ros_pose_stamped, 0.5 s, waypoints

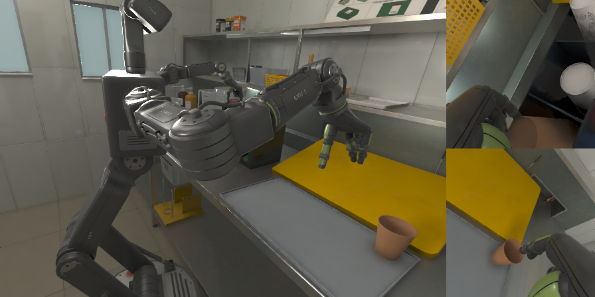R 483 -448 294, 2 -17 -99, 100 7 0, 96, tips 15 -12 123, 24 105 124, 6 107 125, -10 40 66, -21 39 59. L 591 514 269, 5 16 -99, -97 23 -1, 37, tips 15 -9 125, 15 -79 126, 6 -43 70, -10 -41 62, -22 -39 57. Base. Camera 23 -849 512, 33 87 -36, 94 -33 6
right_pose: {position: {x: 0.4833, y: -0.4480, z: 0.2936}, orientation: {x: 0.678, y: 0.730, z: -0.057, w: 0.064}}
right_gripper: {position: 0.0960}
right_thumb: {thumb_x: 0.0154, thumb_y: -0.0123, thumb_z: 0.1230}
right_index: {index_x: 0.0236, index_y: 0.1053, index_z: 0.1245}
right_middle: {middle_x: 0.0061, middle_y: 0.1065, middle_z: 0.1250}
right_ring: {ring_x: -0.0097, ring_y: 0.0400, ring_z: 0.0658}
right_little: {little_x: -0.0211, little_y: 0.0393, little_z: 0.0593}
left_pose: {position: {x: 0.5907, y: 0.5142, z: 0.2692}, orientation: {x: -0.620, y: 0.780, z: 0.049, w: 0.071}}
left_gripper: {position: 0.0375}
left_thumb: {thumb_x: 0.0149, thumb_y: -0.0086, thumb_z: 0.1246}
left_index: {index_x: 0.0147, index_y: -0.0787, index_z: 0.1256}
left_middle: {middle_x: 0.0061, middle_y: -0.0434, middle_z: 0.0703}
left_ring: {ring_x: -0.0097, ring_y: -0.0407, ring_z: 0.0625}
left_little: {little_x: -0.0216, little_y: -0.0392, little_z: 0.0566}
base: {forward: 0.0000, left: 0.0000, turn_left: 0.000}

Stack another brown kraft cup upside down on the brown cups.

right_pose: {position: {x: 0.4834, y: -0.4481, z: 0.2935}, orientation: {x: 0.678, y: 0.730, z: -0.057, w: 0.064}}
right_thumb: {thumb_x: 0.0153, thumb_y: -0.0125, thumb_z: 0.1233}
right_index: {index_x: 0.0232, index_y: 0.1047, index_z: 0.1248}
right_middle: {middle_x: 0.0061, middle_y: 0.1067, middle_z: 0.1249}
right_ring: {ring_x: -0.0098, ring_y: 0.0399, ring_z: 0.0658}
right_little: {little_x: -0.0217, little_y: 0.0393, little_z: 0.0588}
left_pose: {position: {x: 0.5912, y: 0.5146, z: 0.2299}, orientation: {x: -0.620, y: 0.780, z: 0.049, w: 0.071}}
left_gripper: {position: 0.0231}
left_thumb: {thumb_x: 0.0150, thumb_y: -0.0109, thumb_z: 0.1247}
left_index: {index_x: 0.0149, index_y: -0.0765, index_z: 0.1255}
left_middle: {middle_x: 0.0060, middle_y: -0.0433, middle_z: 0.0711}
left_ring: {ring_x: -0.0098, ring_y: -0.0410, ring_z: 0.0630}
left_little: {little_x: -0.0212, little_y: -0.0391, little_z: 0.0573}
